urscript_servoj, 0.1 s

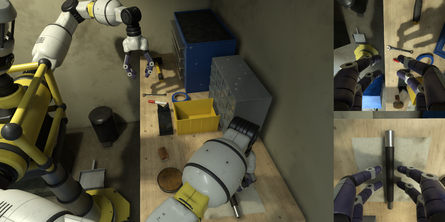R joints 95 32 -93 70 94 -92 -136, 862 -331 27, 0 0 -100, -100 9 0, 51, tips 29 -38 235, 29 39 235, -29 39 235, -29 -38 234. L joints 137 60 -122 112 -60 86 40, 576 416 191, -1 -14 -99, 99 -10 0, 52, tips 29 39 234, 29 -39 235, -29 -39 235, -29 39 235. Torso joints 590. Camera 562 -723 883, 10 73 -68, 98 -20 -6
servoj([1.6656, 0.5557, -1.6225, 1.2251, 1.6468, -1.5990, -2.3782]) # right
rq_move(190) # right
set_thumb([0.029, -0.038, 0.235]) # right
set_index([0.029, 0.039, 0.235]) # right
set_middle([-0.029, 0.039, 0.235]) # right
set_ring([-0.029, -0.038, 0.234]) # right
servoj([2.3827, 1.0400, -2.1274, 1.9566, -1.0505, 1.4962, 0.7018]) # left
rq_move(189) # left
set_thumb([0.029, 0.039, 0.234]) # left
set_index([0.029, -0.039, 0.235]) # left
set_middle([-0.029, -0.039, 0.235]) # left
set_ring([-0.029, 0.039, 0.235]) # left
set_torso([0.590])

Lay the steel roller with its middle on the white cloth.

servoj([1.6703, 0.5556, -1.6192, 1.2252, 1.6483, -1.6059, -2.3778]) # right
rq_move(191) # right
set_index([0.029, 0.038, 0.235]) # right
set_middle([-0.029, 0.038, 0.234]) # right
rq_move(190) # left
set_index([0.029, -0.038, 0.235]) # left
set_ring([-0.029, 0.040, 0.235]) # left
